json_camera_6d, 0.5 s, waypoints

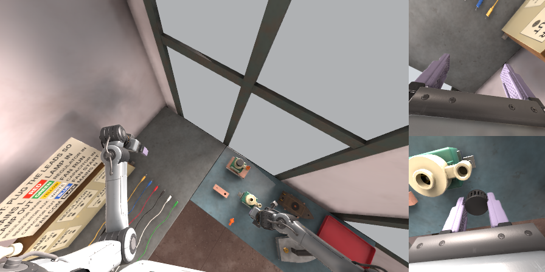R 275 433 920, 0 36 93, 81 55 -21, 38. L -331 72 813, 0 36 93, -99 -15 6, 94. Base. Camera 1098, 0 -36 -93
{"right": {"position": [0.275, 0.433, 0.920], "rotation": [0.591, -0.753, 0.289, 0.806, 0.553, -0.211], "gripper": 0.038}, "left": {"position": [-0.331, 0.072, 0.813], "rotation": [-0.161, 0.920, -0.358, -0.987, -0.150, 0.059], "gripper": 0.094}, "base": [0.000, 0.000, 0.000]}

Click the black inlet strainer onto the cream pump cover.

{"right": {"position": [0.263, 0.347, 0.898], "rotation": [0.687, -0.678, 0.263, 0.727, 0.641, -0.247], "gripper": 0.030}, "left": {"position": [-0.331, 0.072, 0.813], "rotation": [-0.162, 0.920, -0.357, -0.987, -0.151, 0.059], "gripper": 0.094}, "base": [0.000, 0.000, 0.000]}
